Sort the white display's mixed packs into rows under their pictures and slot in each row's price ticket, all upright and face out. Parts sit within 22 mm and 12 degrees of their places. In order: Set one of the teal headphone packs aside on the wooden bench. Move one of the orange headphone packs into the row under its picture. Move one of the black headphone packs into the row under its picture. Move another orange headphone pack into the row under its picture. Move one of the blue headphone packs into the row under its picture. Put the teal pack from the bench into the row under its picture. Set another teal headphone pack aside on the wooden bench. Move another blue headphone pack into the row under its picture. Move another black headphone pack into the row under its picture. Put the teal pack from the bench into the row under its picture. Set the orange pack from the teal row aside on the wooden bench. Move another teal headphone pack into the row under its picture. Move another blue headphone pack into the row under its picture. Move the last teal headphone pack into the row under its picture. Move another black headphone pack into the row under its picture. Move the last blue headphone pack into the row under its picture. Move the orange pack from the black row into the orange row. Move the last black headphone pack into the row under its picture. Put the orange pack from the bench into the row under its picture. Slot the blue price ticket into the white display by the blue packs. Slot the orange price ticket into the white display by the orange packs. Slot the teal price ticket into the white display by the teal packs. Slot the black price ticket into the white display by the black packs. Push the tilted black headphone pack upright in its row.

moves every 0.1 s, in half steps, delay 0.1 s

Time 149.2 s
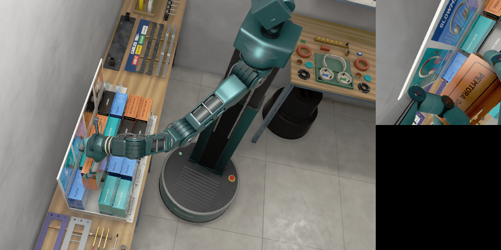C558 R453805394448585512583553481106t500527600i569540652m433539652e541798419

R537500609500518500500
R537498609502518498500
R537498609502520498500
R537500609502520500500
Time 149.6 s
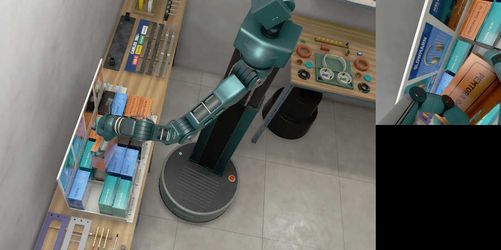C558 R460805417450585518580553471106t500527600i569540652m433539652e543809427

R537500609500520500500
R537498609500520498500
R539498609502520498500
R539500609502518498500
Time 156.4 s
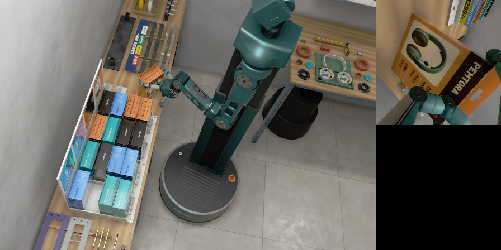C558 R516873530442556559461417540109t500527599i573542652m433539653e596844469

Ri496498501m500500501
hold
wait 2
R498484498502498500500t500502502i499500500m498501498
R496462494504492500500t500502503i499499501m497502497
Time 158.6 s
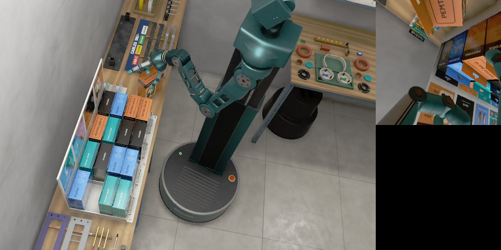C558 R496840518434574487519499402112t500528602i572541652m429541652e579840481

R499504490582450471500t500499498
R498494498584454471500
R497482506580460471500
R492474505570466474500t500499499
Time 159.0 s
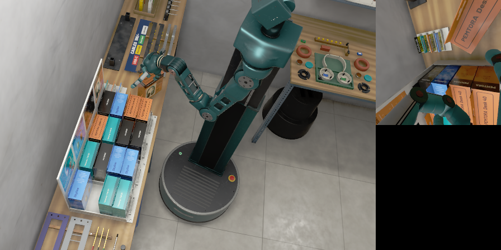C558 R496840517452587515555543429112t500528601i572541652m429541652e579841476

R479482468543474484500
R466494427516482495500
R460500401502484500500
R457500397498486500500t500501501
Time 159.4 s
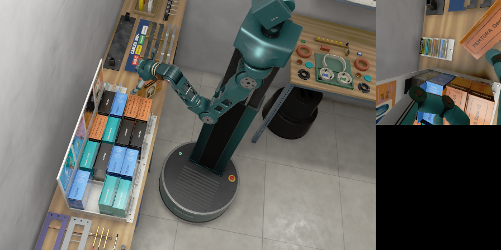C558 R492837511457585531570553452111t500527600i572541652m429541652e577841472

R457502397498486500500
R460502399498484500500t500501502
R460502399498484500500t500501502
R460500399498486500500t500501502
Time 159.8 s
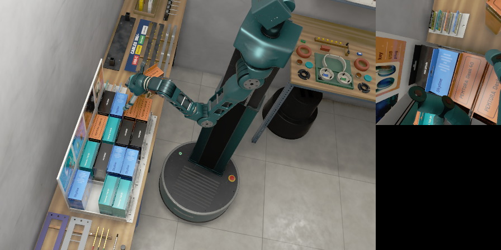C558 R482837487453585525575553461112t500528602i572541652m429541652e574840467

R459500397500486500500t500500501
R457500397500484500500t500499498
R457502397500484500500
R460502399498484502500t500499497
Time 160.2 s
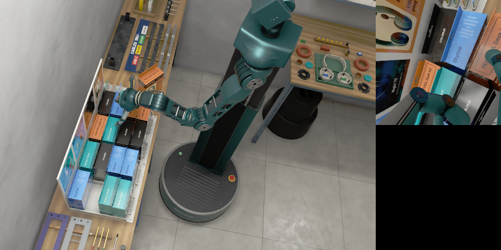C558 R473837465451585520579553469112t500528602i572541652m429541652e568837460

R462500399498484502500
R462500399498486500500
R460500399500486500500
R460502399500484500500t500500501
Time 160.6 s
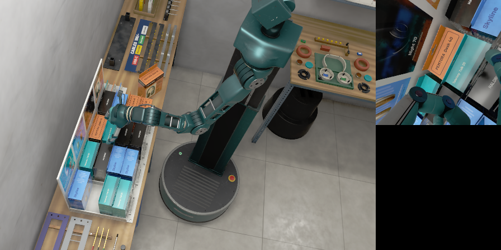C558 R465837443449585515582553477112t500528600i572541652m429541652e561834452

R462500401500484500500
R464500409498486500500t500500502
R472500430498490500500t500501502
R482500453498492500500
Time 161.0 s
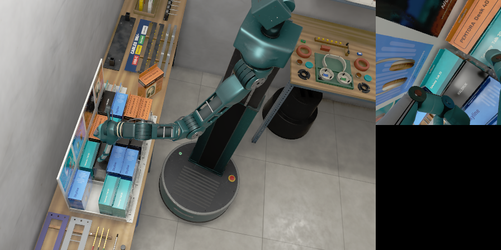C558 R457838423448585509584553485112t500528602i572541652m429541652e555827444

R492498477t500501502
Rt500500501
R500500500t500499498
hold
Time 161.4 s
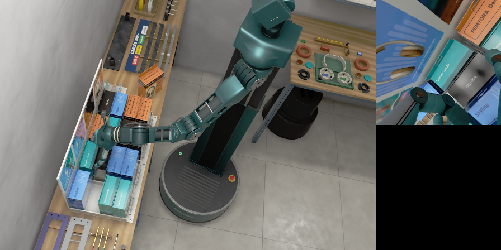C558 R455837418448585508584553487112t500529604i572541652m429541652e553825441

Rt500499499i499500500m500500501
Rt500503504i493496504m508495504
Rt500508518i473485509m521488509
Rt500506530i457475510m544474510
Rt500504527i450471505m548472506
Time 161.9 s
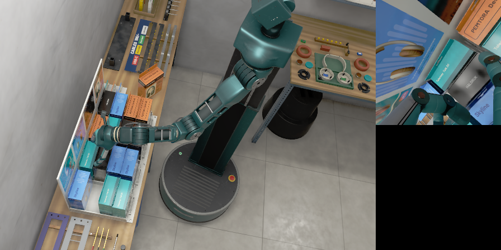C558 R455838418448585507584553487097t500534613i558534658m440535658e553825441

Ri467481501
Rt500500504i482490499m519489499
Rm508495499
Ri496498500m504498499
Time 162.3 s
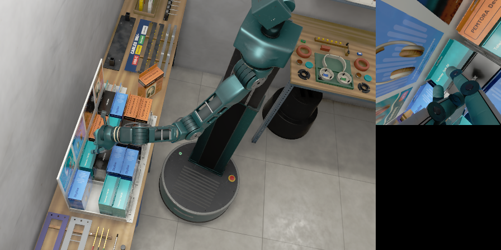C558 R455838419448585507584553487037t500535635i520511662m480511662e553825441

Ri507504500m493504500
Ri507504500m493504500
hold
Ri507504500m493504500
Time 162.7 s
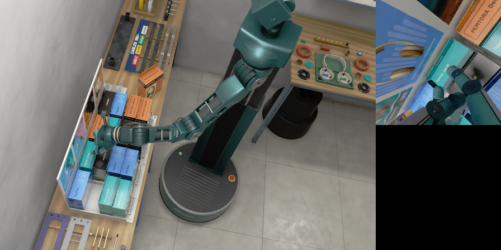C558 R455838419448585507584553487041t500535635i523513662m478513662e553825441

Ri507504499m493504500
Ri507504499m493504499
Ri508505500m492504499
Ri511506500m491505500
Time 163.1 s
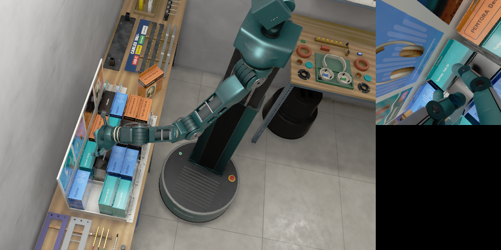C558 R455838419448585507584553487052t500535635i530517661m471517662e553825441

Ri512507500m489507500
Ri511506499m488507499
Ri511506499m489506499
Ri510506498m489506498
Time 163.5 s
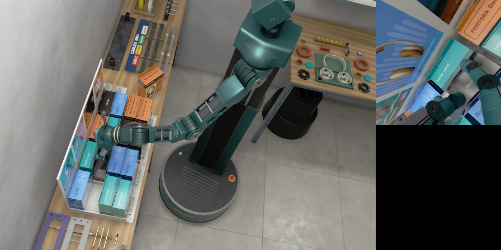C558 R455838419448585507584553487071t500535635i542524661m459524661e553825441

Ri511506498m488507498
Ri506504497m494504497
Ri511506497m488507497
Ri512507497m488507497
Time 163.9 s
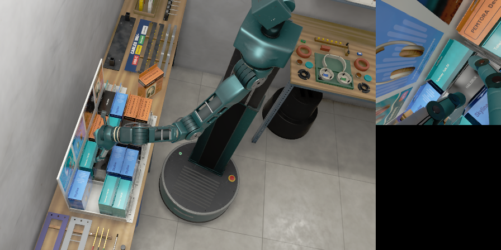C558 R455838419448585507584553487087t500535635i553530659m448530659e553825441

Ri514508496m486508496
Ri512507496m488507496
Ri509505496m491505496
hold
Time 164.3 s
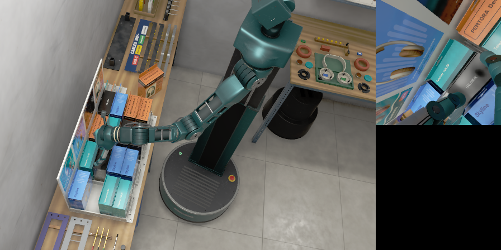C558 R455838419448585507584553487110t500535635i568539655m433539655e553825441

hold
hold
hold
R486504503
R470510504
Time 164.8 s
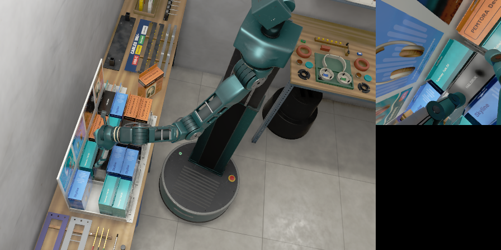C558 R455838419448585507584553487116t500535635i571541653m429541653e553825441

R452516508
R441522509
R447538508
R464552507
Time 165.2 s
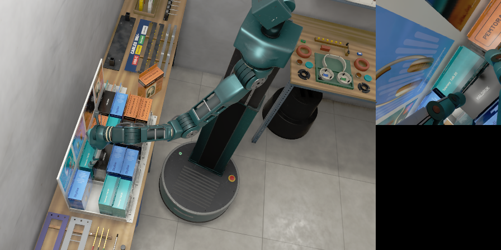C558 R446841420448585508584553487116t500535635i571541653m429541653e547821441

R484558503
R496552500500498502500
R502544500
R502532500
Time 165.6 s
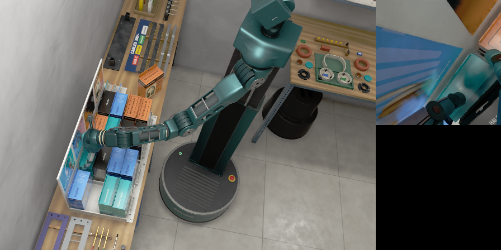C558 R441852421448585507584553488116t500535635i571541653m429541653e546820442

R502522500
Ri502501499m499501500
hold
Ri502501499m498501500
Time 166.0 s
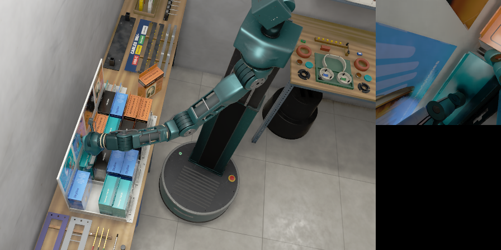C558 R441857421448585507584553488116t500535635i571541653m429541653e546821442

Ri502501499
hold
Rm500500499
Ri500500499m497502497
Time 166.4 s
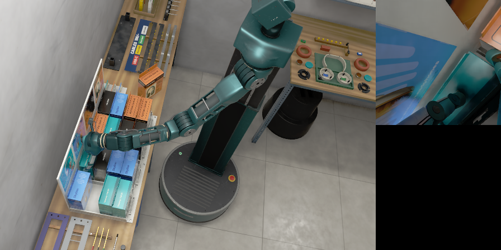C558 R441856421447585507584553488118t500535635i572542652m428542653e546821442

Ri500500499
Ri499499499m500500499
R500500500i497498501m503498500
Ri495497501m504497501
hold
Ri496497501
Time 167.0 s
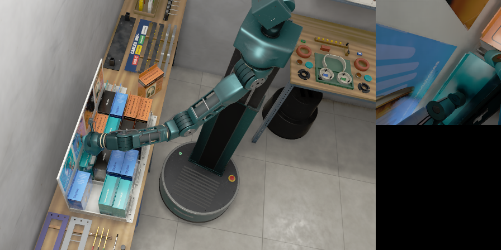C558 R441856421447585507584553488114t500535635i569540652m429541651e546821442

Ri494497501
Ri493496502
Ri492495502
Ri492495502
Ri493496502
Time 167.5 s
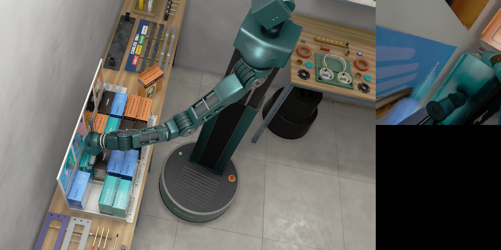C558 R441856421447585507584553488113t500535635i566538652m428541651e546821442

hold
Ri503502500m507496502
Rm508495503
Ri504502499
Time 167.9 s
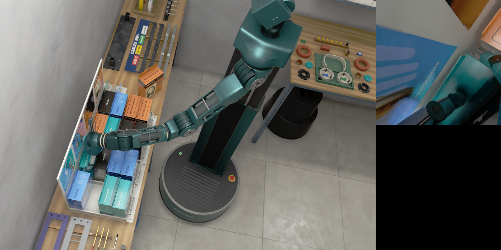C558 R441857421447585507584553488113t500535635i566538653m428542651e546821442

hold
Ri498499500m505497502
Ri494497502m505497501
hold
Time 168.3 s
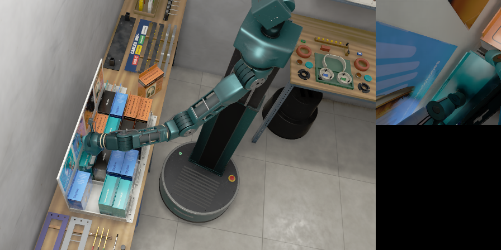C558 R441856421447585507584553488113t500535635i571541651m432539653e546821442

hold
hold
hold
R500482500
R500460500
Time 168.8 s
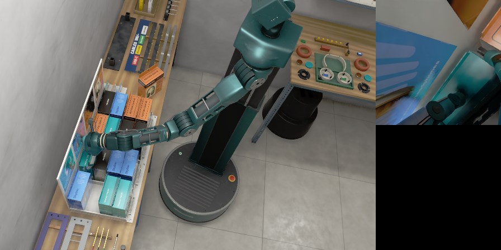C558 R441856421447585507584553488113t500535635i570540652m432539652e546821442

R498430500i496498501
R500408500i494497501
R502394500i493496502
R502390500i491495503
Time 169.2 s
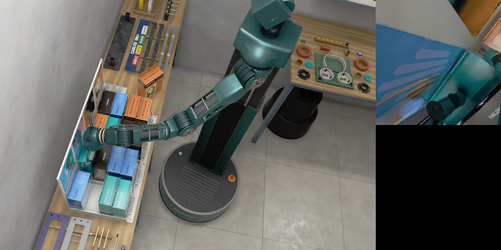C558 R441844421447585507584553488112t500535635i570540652m432539652e545819441

R502394500i491495503
R502398500i491495503
R502404500
R502408500
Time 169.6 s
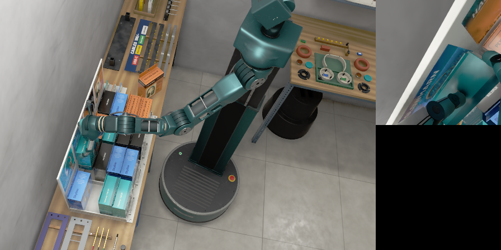C558 R441822421447585507584553488112t500535635i568539653m431540652e540813439

R502426500
R502446500
R502472500
hold
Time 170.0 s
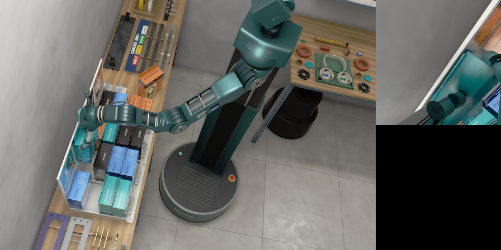C558 R442806421447585507584553488112t500535635i567539653m431540651e535806437

hold
hold
hold
hold
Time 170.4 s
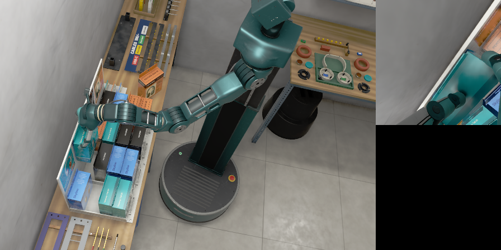C558 R441805421447585507584553488112t500535635i567539653m431540651e535805436

R502500502
hold
hold
hold
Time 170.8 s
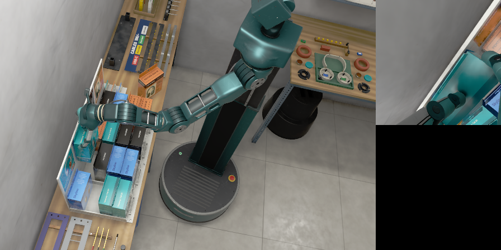C558 R442805421447585507584553488112t500535635i567539653m431540651e535806437

R511498485
R521498466500502500500
R535498441
R544498422
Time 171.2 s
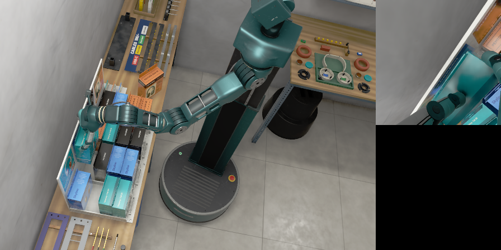C558 R443805419447585507584553488112t500535635i567539653m431540651e536806435

R549498414500502498500
R547498418
R539498435500502500500
R526498456
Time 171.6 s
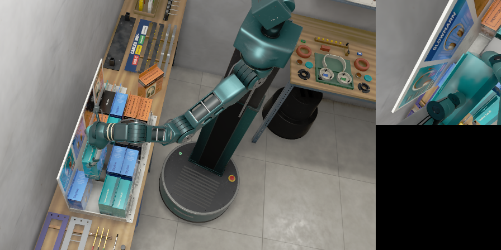C558 R453805401448585508584553487112t500535635i567539653m431540651e541805425

R512498479
hold
hold
hold
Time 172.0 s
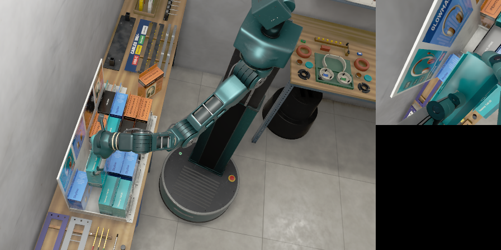C558 R456805395447585509583553486112t500535635i567539653m431540651e543804421

hold
R502498500
hold
R502498500
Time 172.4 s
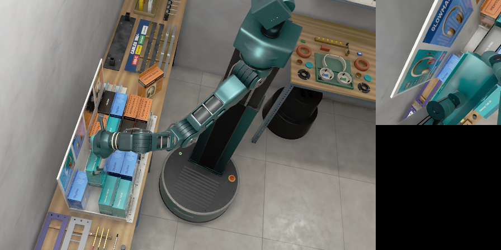C558 R456805395447585509584553486112t500535635i567539653m431540651e543804421

hold
hold
B504500500
B516500500
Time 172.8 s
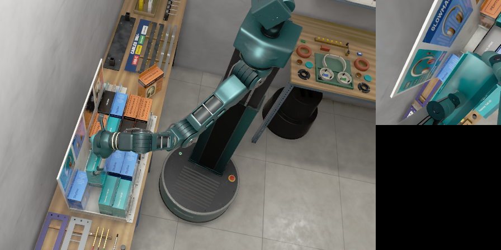C558 R456805395447585509584553486112t500535635i567539653m431540651e543804421

B529500500
R497502490 B534500499
B526500499
hold
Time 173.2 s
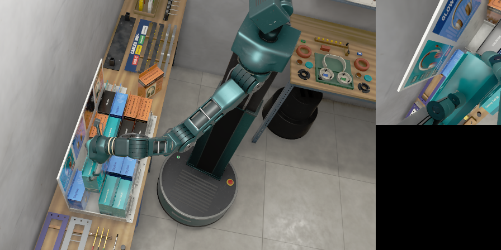C558 R453805387447585508583553486112t500535635i567539653m431540651e539804412

hold
hold
hold
hold
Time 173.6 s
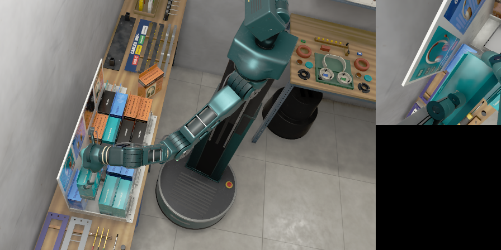C558 R451805383448585509584553486112t500535635i567539653m431540651e538804410

hold
hold
hold
hold
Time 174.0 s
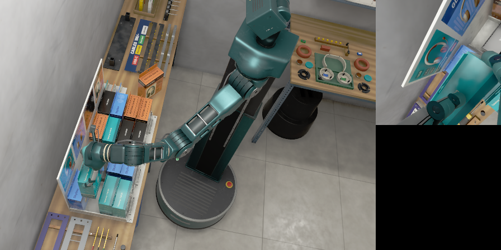C558 R451805384448585509584553486112t500535635i567539653m431540651e538804410

hold
R504504504
R500516496
R499520494
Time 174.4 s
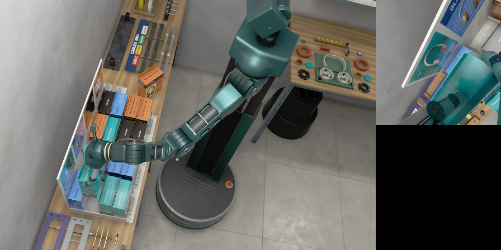C558 R451805384447585508583553486112t500535635i567539653m431540651e538804410

R500516498
R502508502
hold
hold
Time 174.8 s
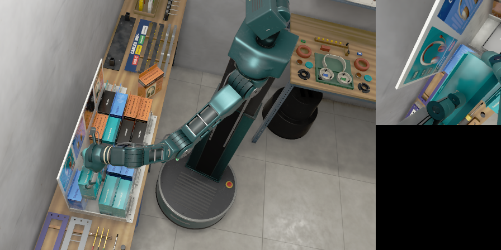C558 R451809383448585509584553486112t500535635i567539653m431540651e539806411

hold
hold
hold
hold
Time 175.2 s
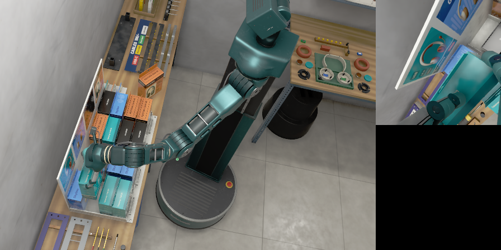C558 R451809384447585509584553486112t500535635i567539653m431540651e539806411

R500498502
hold
hold
hold
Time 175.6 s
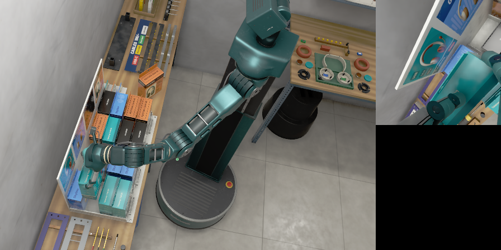C558 R451809384448585509584553486112t500535635i567539653m431540651e539806411

R500518500500502500500
R500538502500504498500
R502558504
R502570502
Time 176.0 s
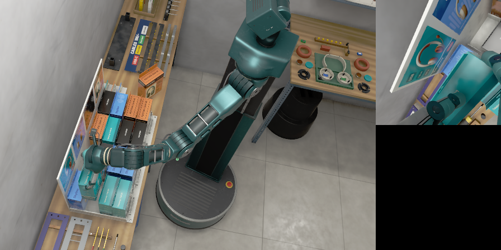C558 R451813384448585509584553485112t500535635i567539653m431540651e540807411

R504588500
R506600499
R506608499
R504608500
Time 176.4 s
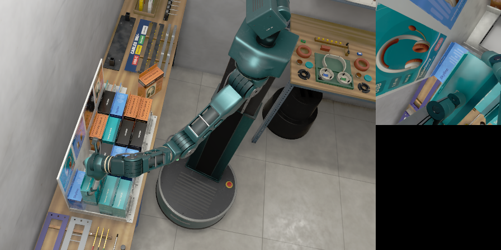C558 R452831384448585510584552485112t500535635i567539653m431540651e544814415

R502598500
R502582500
R502560500
R502538500
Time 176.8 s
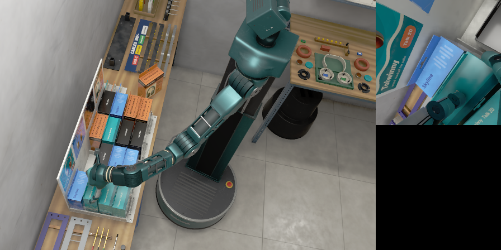C558 R452851384448585510584553485112t500535635i567539653m431540651e547819417

R500518500
hold
R500502500500500500500
R500502500
